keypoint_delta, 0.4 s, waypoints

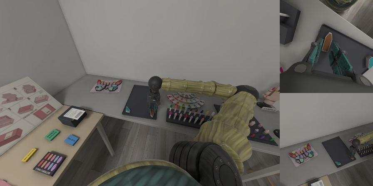R 94 538 479, 0 100 0, -100 0 4, 30. Base. Head -39 39. Camera 1389, 0 62 78, 100 0 0

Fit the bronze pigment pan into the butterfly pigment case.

R500514502500501500500501500 E500500
